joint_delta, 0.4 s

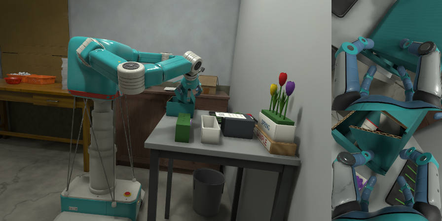R joints 56 53 -38 98 -78 72 -131, 498 -151 906, 3 69 -73, 100 -5 0, 61, tips 0 -37 123, 38 0 123, 0 38 123, -38 0 123. L joints 83 50 -73 85 -54 58 -57, 516 70 908, -8 -68 -73, -9 -72 69, 62, tips 0 38 123, 38 0 123, 0 -38 123, -38 0 123. Torso joints 351. Base. Camera 444 -1220 1043, -5 98 -21, 100 7 6

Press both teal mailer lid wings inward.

R506499502482506508488502t500499501i501500500m500500500r500500500 L502496505476506515487499t500500500i500500500m500500500r500500500 B500500500
